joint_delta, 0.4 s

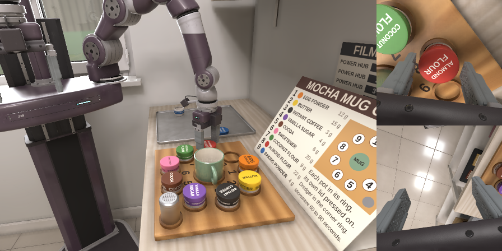R joints -24 -1 15 110 0 56 24, 345 -59 330, 0 0 -100, 0 100 0, 94. L joints 31 42 20 101 0 17 -24, 384 384 64, 0 0 -100, -12 99 0, 68. Torso joints 809. Base. Camera 893 -67 436, -74 54 -41, 61 79 -5

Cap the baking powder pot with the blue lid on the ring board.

R499500500500500500501500 L576455484515502545428500 B500500500
